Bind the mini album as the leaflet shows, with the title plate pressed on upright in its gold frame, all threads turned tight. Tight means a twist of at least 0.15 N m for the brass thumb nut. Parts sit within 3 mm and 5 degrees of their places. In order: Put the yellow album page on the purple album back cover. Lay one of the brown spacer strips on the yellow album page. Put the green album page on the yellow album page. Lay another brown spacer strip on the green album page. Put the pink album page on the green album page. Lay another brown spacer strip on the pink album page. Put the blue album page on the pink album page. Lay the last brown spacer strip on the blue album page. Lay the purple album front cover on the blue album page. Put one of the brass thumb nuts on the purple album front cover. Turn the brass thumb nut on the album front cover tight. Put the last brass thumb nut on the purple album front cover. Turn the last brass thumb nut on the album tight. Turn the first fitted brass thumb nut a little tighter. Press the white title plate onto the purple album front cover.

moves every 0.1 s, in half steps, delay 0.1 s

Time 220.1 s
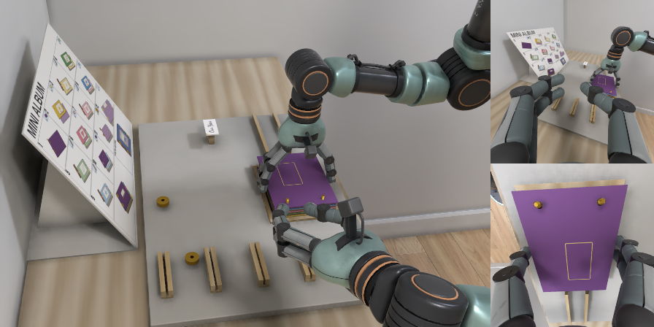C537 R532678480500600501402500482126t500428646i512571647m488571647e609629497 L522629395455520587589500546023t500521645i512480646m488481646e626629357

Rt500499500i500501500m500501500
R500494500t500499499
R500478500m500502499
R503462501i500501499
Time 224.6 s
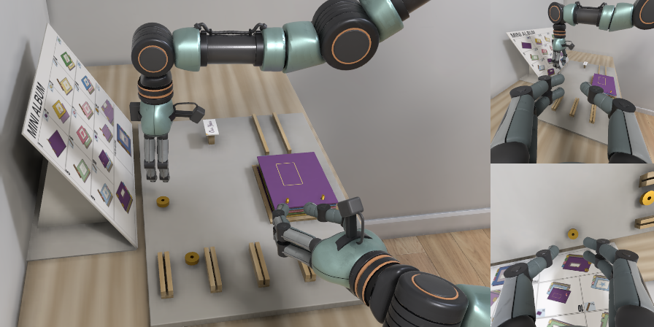C537 R467664468500600499500499400036t500471646i512524646m488524647e546599478 L522629395455520587589500546023t500521645i512480646m488481646e626629357

R504530500e496530497 L503530501e497532499
R504542500e499540498 L503540501e496542502
R502538499e496538497 L501538502e497542499
R502530499e496534497 L502532499e497536499
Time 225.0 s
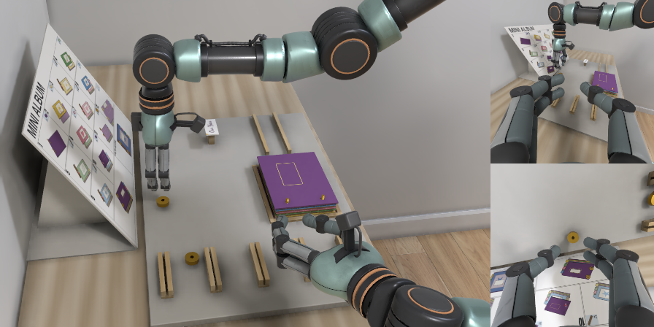C537 R467669468500600500500499400034t500473646i512525647m488525647e546605477 L522634395455520587589500546023t500521645i512480646m488481646e626635357

R503514501e497516499 L502514499e497520499
hold
hold
hold
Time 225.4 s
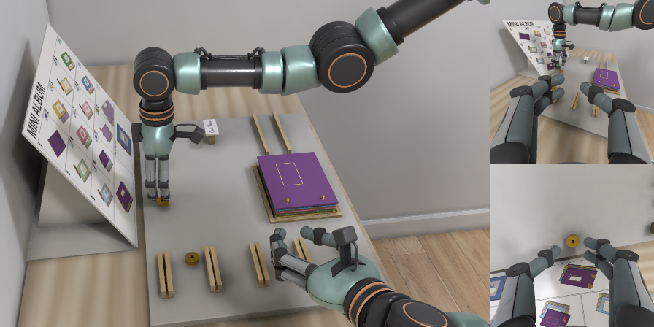C537 R467674468500600499500499400034t500473646i512525646m488525647e546610477 L522639395455520587589500546023t500521645i512480646m488481646e626640357

hold
hold
hold
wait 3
R503510501
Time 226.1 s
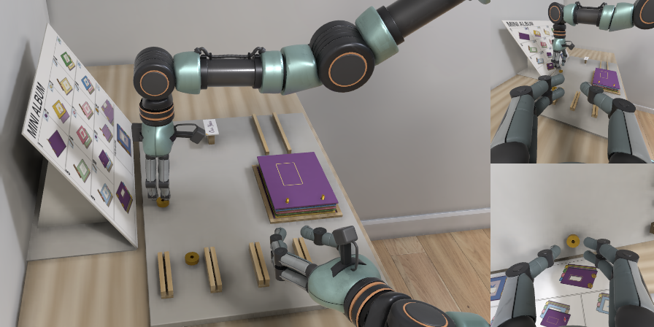C537 R467674468500600499500499400034t500473646i512525646m488525647e546609477 L522639395455520587589500546023t500521645i512480646m488481646e626640357

R503522501
R502528499
R502528499
R504522500
